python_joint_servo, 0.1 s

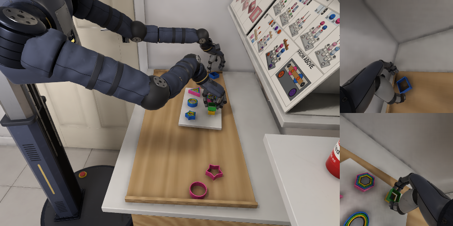R joints 59 3 -81 64 23 -76 84, 623 26 69, 0 0 -100, 96 -27 0, 30, tips 15 22 124, 24 68 125, 6 67 125, -10 43 56, -22 42 51. L joints 51 21 -29 42 16 -54 34, 731 364 63, 0 0 -100, -91 -42 0, 63, tips 15 -8 125, 24 -85 125, 6 -86 126, -10 -40 66, -21 -39 60. Torso joints 758. Base. Camera 336 -756 660, 10 78 -62, 99 -13 0
right.servo_j([1.037, 0.048, -1.419, 1.124, 0.394, -1.333, 1.462])
right.gripper.move(0.030)
right.move_thumb(0.015, 0.022, 0.124)
right.move_index(0.024, 0.068, 0.125)
right.move_middle(0.006, 0.067, 0.125)
right.move_ring(-0.010, 0.043, 0.056)
right.move_little(-0.022, 0.042, 0.051)
left.servo_j([0.882, 0.370, -0.514, 0.739, 0.273, -0.947, 0.601])
left.gripper.move(0.063)
left.move_thumb(0.015, -0.008, 0.125)
left.move_index(0.024, -0.085, 0.125)
left.move_middle(0.006, -0.086, 0.126)
left.move_ring(-0.010, -0.040, 0.066)
left.move_little(-0.021, -0.039, 0.060)
torso.move(0.758)
base.move(0.000, 0.000, 0.000)

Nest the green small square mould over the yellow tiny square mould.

right.servo_j([1.032, 0.051, -1.420, 1.117, 0.390, -1.315, 1.456])
right.gripper.move(0.015)
right.move_thumb(0.016, 0.035, 0.122)
right.move_index(0.023, 0.062, 0.124)
right.move_middle(0.006, 0.061, 0.123)
right.move_little(-0.021, 0.041, 0.052)
left.move_ring(-0.010, -0.041, 0.065)
base.move(0.000, 0.000, 0.001)
